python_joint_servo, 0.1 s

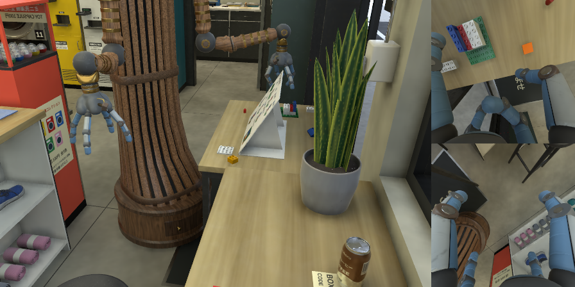R joints 21 -4 16 109 5 -99 99, 444 -500 898, 12 0 -99, -70 -71 -8, 195, tips 0 -110 179, 109 0 179, 0 109 179, -109 0 179. L joints 69 -2 -16 105 2 -102 17, 359 584 884, 5 -2 -100, -35 -94 0, 80, tips 0 50 179, 140 0 161, 0 -50 179, 26 0 113. Torso joints 585. Base. Camera 1656 -921 1487, -70 56 -45, 63 78 0
right.servo_j([0.367, -0.075, 0.280, 1.903, 0.092, -1.735, 1.724])
right.gripper.move(0.195)
right.move_thumb(0.000, -0.110, 0.179)
right.move_index(0.109, 0.000, 0.179)
right.move_middle(0.000, 0.109, 0.179)
right.move_ring(-0.109, 0.000, 0.179)
left.servo_j([1.209, -0.034, -0.278, 1.831, 0.042, -1.787, 0.294])
left.gripper.move(0.080)
left.move_thumb(0.000, 0.050, 0.179)
left.move_index(0.140, 0.000, 0.161)
left.move_middle(0.000, -0.050, 0.179)
left.move_ring(0.026, 0.000, 0.113)
torso.move(0.585)
base.move(0.000, 0.000, 0.000)

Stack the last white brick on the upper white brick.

left.servo_j([1.146, 0.037, -0.319, 1.758, 0.063, -1.782, 0.280])
left.move_index(0.141, 0.000, 0.161)
